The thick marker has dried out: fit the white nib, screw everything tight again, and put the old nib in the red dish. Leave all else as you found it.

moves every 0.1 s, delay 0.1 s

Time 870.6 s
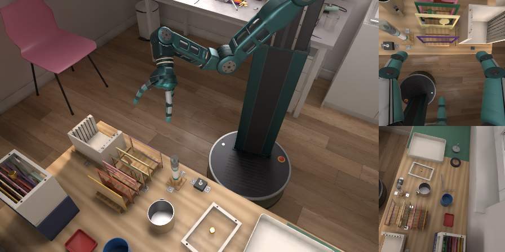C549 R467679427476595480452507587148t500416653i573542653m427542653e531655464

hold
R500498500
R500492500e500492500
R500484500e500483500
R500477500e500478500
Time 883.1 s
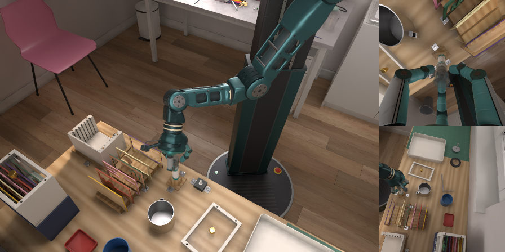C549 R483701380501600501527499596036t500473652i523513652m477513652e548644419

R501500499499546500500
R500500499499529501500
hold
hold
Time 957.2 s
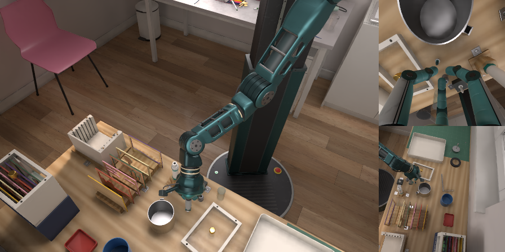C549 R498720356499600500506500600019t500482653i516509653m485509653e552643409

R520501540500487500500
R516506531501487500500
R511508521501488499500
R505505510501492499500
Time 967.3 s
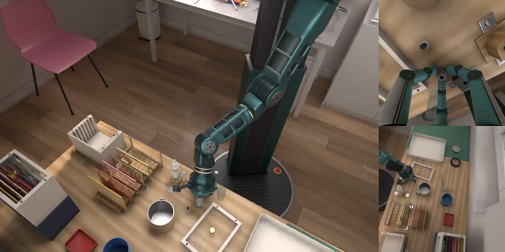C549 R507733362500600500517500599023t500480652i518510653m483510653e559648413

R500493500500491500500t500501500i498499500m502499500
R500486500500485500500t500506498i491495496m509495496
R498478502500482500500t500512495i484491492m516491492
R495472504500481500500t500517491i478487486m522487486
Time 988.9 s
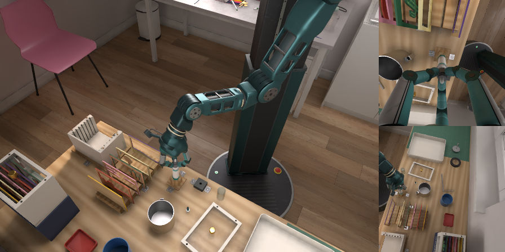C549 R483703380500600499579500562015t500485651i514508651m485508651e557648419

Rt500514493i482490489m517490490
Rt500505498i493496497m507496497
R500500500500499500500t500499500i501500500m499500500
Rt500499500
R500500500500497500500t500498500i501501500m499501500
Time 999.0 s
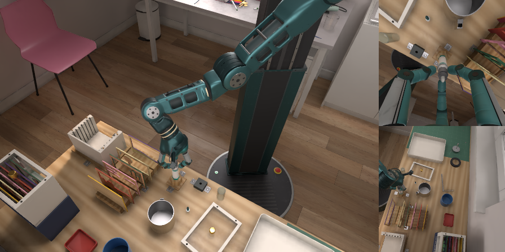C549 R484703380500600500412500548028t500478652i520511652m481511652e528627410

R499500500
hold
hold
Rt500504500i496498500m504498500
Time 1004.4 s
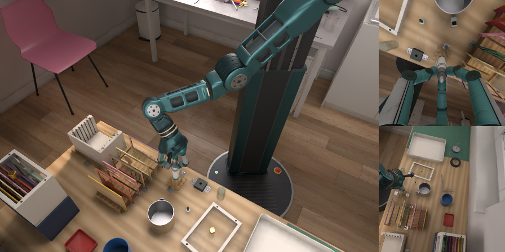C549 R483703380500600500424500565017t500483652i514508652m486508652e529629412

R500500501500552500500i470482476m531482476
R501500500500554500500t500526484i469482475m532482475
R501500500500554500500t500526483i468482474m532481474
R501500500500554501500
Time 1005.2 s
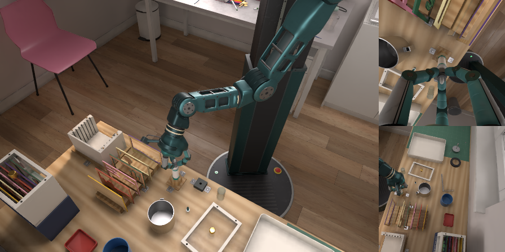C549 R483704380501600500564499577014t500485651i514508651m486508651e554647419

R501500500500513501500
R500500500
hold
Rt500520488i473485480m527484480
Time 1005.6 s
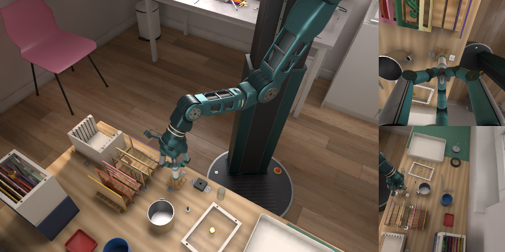C549 R483704380500600500578500563014t500485650i514508651m486508651e557648419

R500500500500501500500t500508496i489494494m511493494
Rt500499500i500500501m500500501
R500500500500500500500t500499500i501500500m499500500
R500501500500499500500t500499500i501501500m499501500
R500501500500499500500t500498499i501501499m499501499
R500500500500498500500t500495500i504503500m495503500
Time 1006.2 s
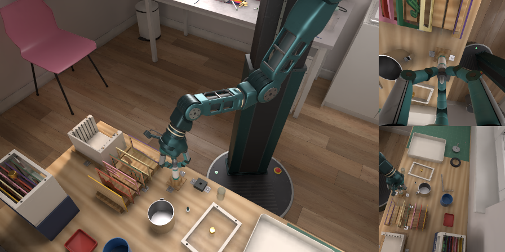C549 R483704380500600500577500564019t500482651i516509652m484509652e557648419

R501496500500493500500t500489501i510506500m490506500
R500491500500486500500i509505501m491505501
R500483500500483500500t500494501
R501476500500482500500
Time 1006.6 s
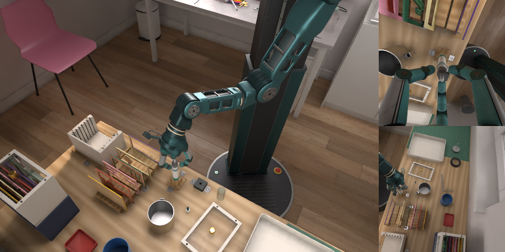C549 R483702380500600500569500572037t500473652i523513652m477513652e556648419

R507473498500482500500
R515474494500483499500t500499500
R527478489500483499500
R537482485500482499500
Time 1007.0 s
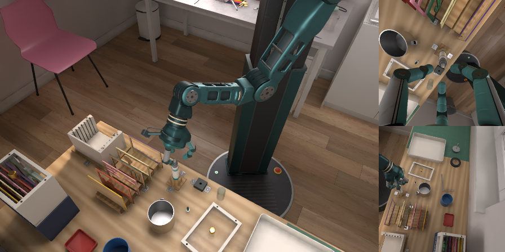C549 R486691379500600500548500588041t500471652i525515652m475515652e555647419

R543489483500482499500
R544496482500483500500
R543506483500483500500
R542515484500482499500
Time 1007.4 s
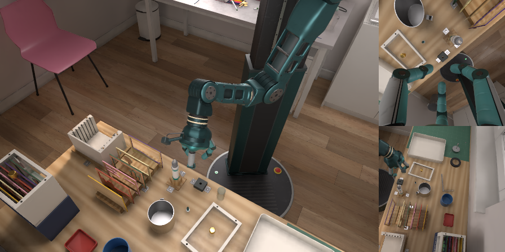C549 R504686372499600500523500597042t500471652i525515652m475515652e563650419

R536525485500482499500
R531532487500483499500
R524539491500483499500
R516542494500483500500
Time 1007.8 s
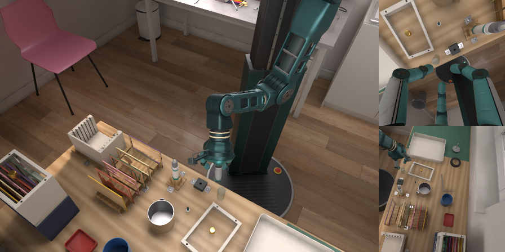C549 R520696365500600500496500600042t500471652i525515652m475515652e571652421

R510539496500483500500
R506534497499482500500
R502527499499482500500
R501520500500484500500
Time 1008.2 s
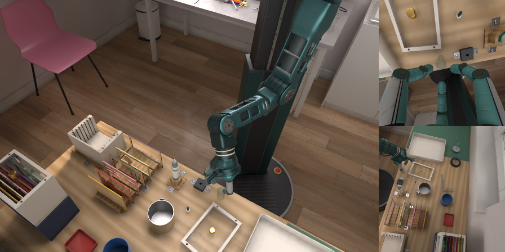C549 R525713363500600500470500595042t500471652i525515652m475515652e572653421

R500511500500489500500
hold
R500500500
hold
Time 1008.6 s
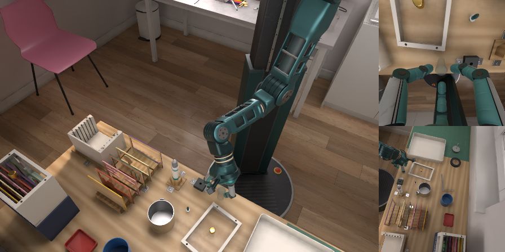C549 R525718363500600500455500589042t500471652i525515652m475515652e569652419

hold
hold
R500507500
R500513500
R501516500
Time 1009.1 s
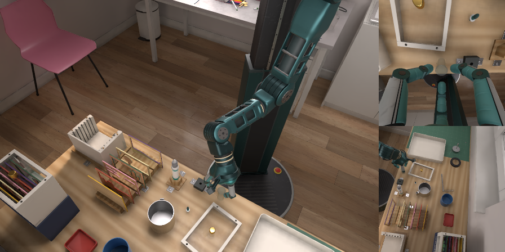C549 R525719363500600500455500589042t500471652i525515652m475515652e569652419

R500517500
R500517500
R500514500
R500508500
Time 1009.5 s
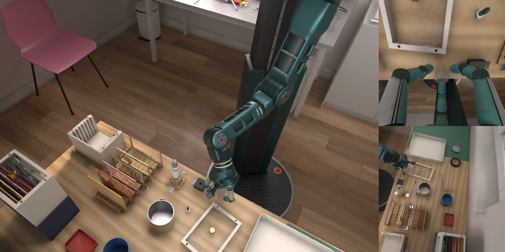C549 R525727363500600500455500589042t500471652i525515652m475515652e568651418

hold
hold
hold
hold
hold
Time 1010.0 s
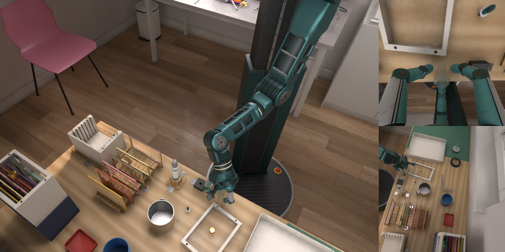C549 R525729363500600500455500589042t500471652i525515652m475515652e567651417

R501500500
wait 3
Rt500505500i496498500m504498500
R500500500500499500500t500509500
R500500500500498500500t500504500m504498500
R500500500500498500500t500504500i496498500m504498500
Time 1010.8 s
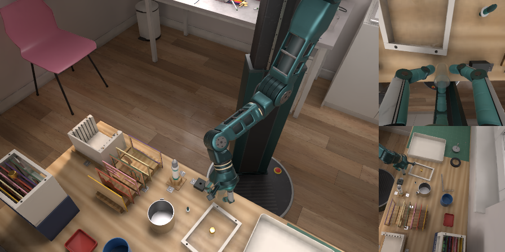C549 R526729363500600500454500589034t500476652i522513652m477513652e568651417

R500500500500498499500t500503500i496498500m504498500
R500498500m504498500
R499491501t500507497i491495496m510494496
R497482502t500515493i481489489m519489489
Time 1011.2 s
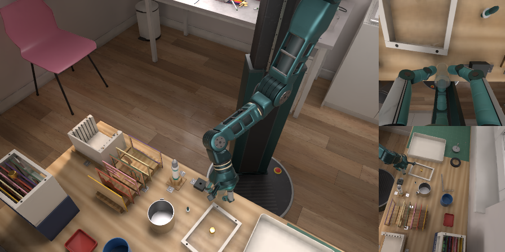C549 R526728363501600500452500588027t500479652i520511653m481511653e567651417

R490472504i480489489m519489489
R482465507500499500500t500512494i483490491m516491491
R473461510500498500500m516491491
R467459513500497500500t500513494i481489490m518490490
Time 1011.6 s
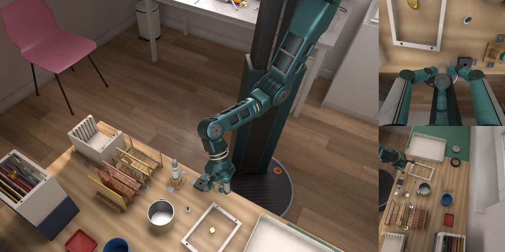C549 R520715366500600500451500587024t500481651i518511651m482510652e566651418

R464460514501496500500t500515493i479488488m520488488
R462462515501495500500t500516492i478487487m521488487
R460464516501494500500
R459466516500493500500i479488488
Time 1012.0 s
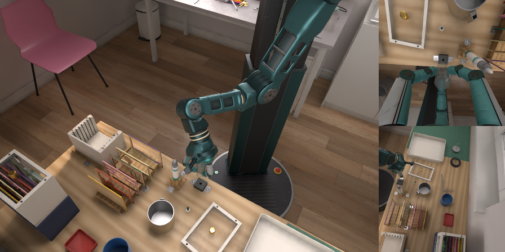C549 R504698372500600500446500584023t500481651i518510651m482510651e555647416

R458471516500492500500m521488488
R460478516501491500500
R470494512501490500500
R482509507500489500500
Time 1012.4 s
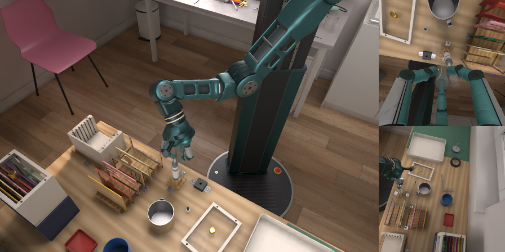C549 R487687379500600500435500576023t500481651i518510651m483510651e539638415

R493518503500488500500
R499518501500488500500
R501511500501492500500
hold
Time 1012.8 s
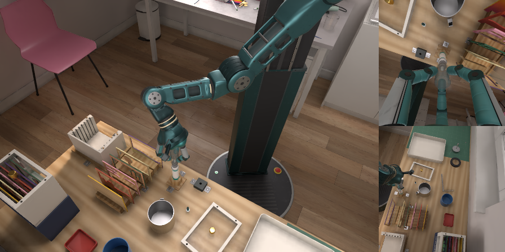C549 R484694380501600500423501564023t500481651i518510651m483510651e532632413

hold
hold
R500502500
R499503500499500501500
R499505500
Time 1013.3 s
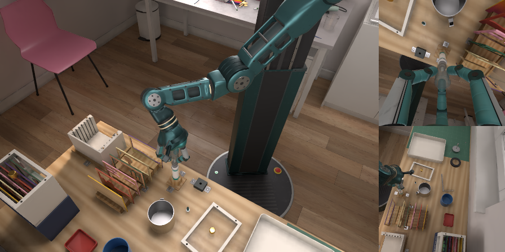C549 R484695380501600501423500563023t500481651i518510651m483510651e532631413

R500508500500500500500
R501509500
R500509500
R500507500500504500500
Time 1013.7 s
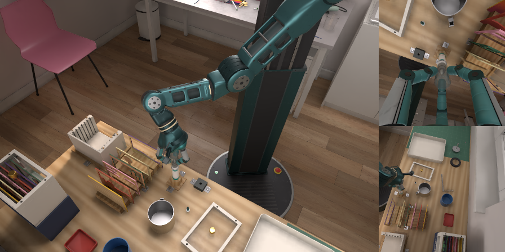C549 R483698380500600500423500563023t500481651i518510651m483510651e531631413

R500504500500508500500
R500503500500511500500
R500502500500512500500
R500501500500508501500
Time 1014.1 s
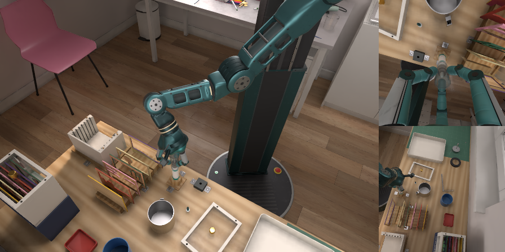C549 R483700380500600500429500571023t500481651i518510651m483510651e532632414

hold
hold
hold
R500501500500502500500
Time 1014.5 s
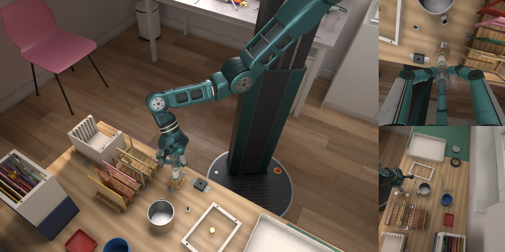C549 R483700380500600500435499576023t500481651i518510651m483510651e534634414

R500503500500507500500
R500503500500525500500
R500501501500544500500
R501501501500554500500
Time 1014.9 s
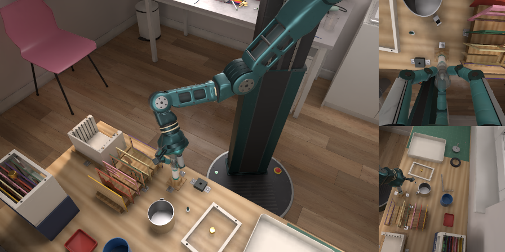C549 R483701380500600501456499590023t500481651i518510651m483510651e536636415

R501501500499555500500i478487487m522489487
R501501500500555501500
R501502500500555501500m522489487
R501501500500554501500m522489487
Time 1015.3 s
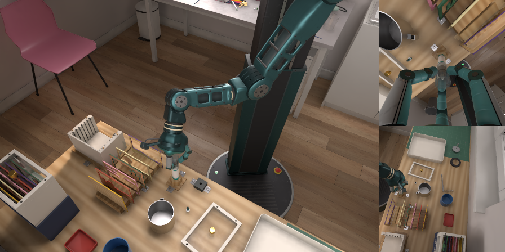C549 R483701380501600501536499593023t500481651i518510651m483510651e550645419

R501501500500551501500m522489488
R500501499500533501500m522489488
R500501499500512501500m522489488
Rm522489487
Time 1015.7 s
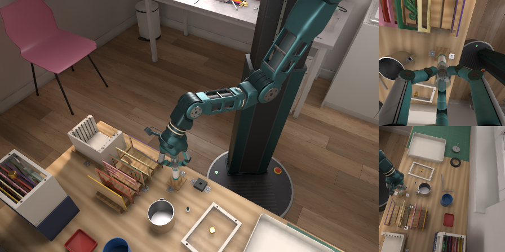C549 R483701380500600500582500558023t500481651i518510651m483510651e557648418

R500501500500500500500m522489487
Rt500512494i482489490m518491490
Rt500505498i493496497m507496497
R500501500501499500500t500499500i501500500m499500500
Rt500499500
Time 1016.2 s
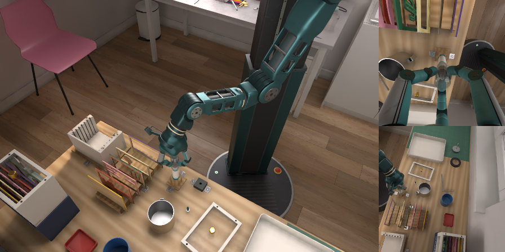C549 R483701380500600499582500557024t500481651i518511651m482510651e557648418

R500501500500496500500t500498500i501501500m499501500
R501501500500483499500t500498500i502501500m498501500
R501501501500468499500t500497500i502501500m498501500
R499499501500456500500i502501500m498501500
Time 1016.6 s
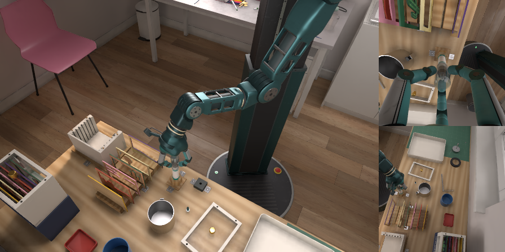C549 R484701380500600500575499566029t500478651i520512652m480511652e557648419

R499499500500448500500t500498500m498501500
R499499500499445500500
R499499500499445500500t500498500i501501500m498501500
R499499500500445500500t500498501i501501501
